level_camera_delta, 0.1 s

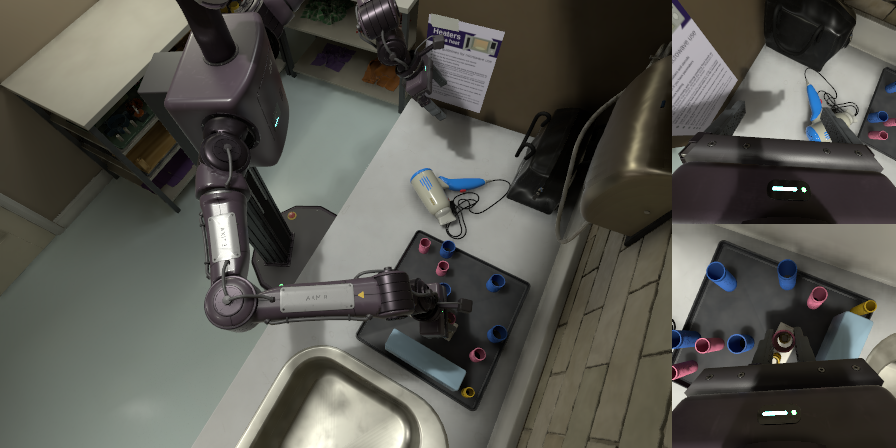R 161 910 186, 49 87 -4, -9 0 -100, 27. L 189 756 736, 64 77 -9, -15 0 -99, 110. Base. Camera 1907, -11 89 45, 99 12 0

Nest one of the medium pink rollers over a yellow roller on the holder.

R503508500500500500496 L500500500 B500500500
